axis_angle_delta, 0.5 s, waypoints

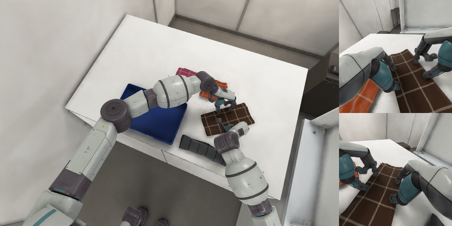R 809 -214 833, 29 25 -93, 66 -75 1, 26, tips 21 26 153, 22 90 155, 9 54 93. L 889 -146 832, -28 -25 -93, -65 76 0, 25, tips 21 -26 153, 22 -90 155, 9 -54 93. Base. Camera 404 -83 1847, 30 20 -93, 45 -89 -4

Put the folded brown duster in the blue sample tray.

right position: 0.1 -0.1 -1.2; rotation: 0.32 -0.95 -0.02 0.1; gripper: 2.6; thumb: 0.0 -0.1 0.0; index: 0.0 0.0 0.0; middle: 0.0 0.0 -0.1
left position: 0.0 -0.1 -1.3; rotation: 0.10 -0.85 0.51 0.1; gripper: 2.6; thumb: 0.0 0.0 0.0; index: 0.0 0.0 0.0; middle: 0.0 0.0 0.0
base: 0.0 0.0 0.0
